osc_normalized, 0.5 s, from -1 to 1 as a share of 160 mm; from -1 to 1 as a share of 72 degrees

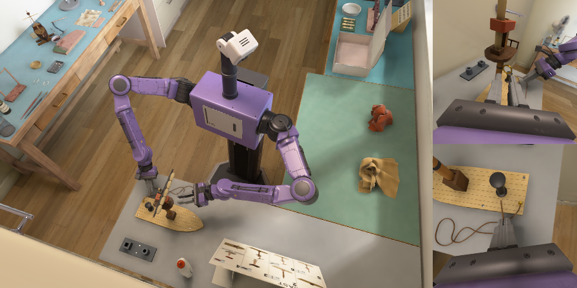R 485 -247 59, 43 27 -86, 51 -86 -1, 2. L 492 -28 193, 54 -80 -26, -83 -56 0, 17. Base. Camera 768 409 1380, -43 -31 -85, -49 87 -7

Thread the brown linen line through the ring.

[0.051, 0.007, 0.008, 0.019, -0.035, 0.138, 1.00, -0.002, -0.002, -0.001, 0.000, 0.000, 0.000, 0.63, 0.000, 0.000, 0.000]
